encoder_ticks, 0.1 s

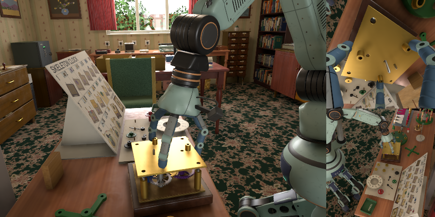R joints -50 15 103 -17 44 28, 340 374 101, 17 11 -98, 83 51 20, 115, tips 0 -64 148, 58 32 147, -59 32 147. Torso joints 143. Base. Camera 200 816 360, 32 -89 -33, -94 -33 -2
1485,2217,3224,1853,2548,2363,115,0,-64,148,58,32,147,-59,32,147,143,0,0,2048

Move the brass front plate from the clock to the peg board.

1479,2198,3212,1859,2578,2358,100,0,-49,148,30,17,146,-30,17,146,143,0,0,2048
